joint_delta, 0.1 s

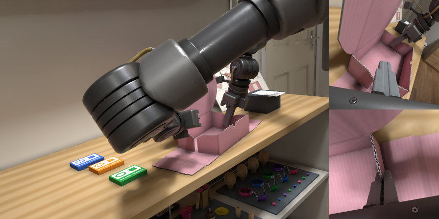R joints 77 17 -103 93 -65 -31 -28, 559 -102 33, 34 6 -94, 16 -99 0, 2. L joints 43 53 -76 105 -10 11 -115, 511 144 108, 36 -89 -30, -88 -43 22, 0. Torso joints 795. Base. Camera -101 793 384, 72 -65 -25, -68 -72 -9

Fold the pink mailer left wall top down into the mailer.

R499500500498501501498499 L518534511549461420592501 B500500500
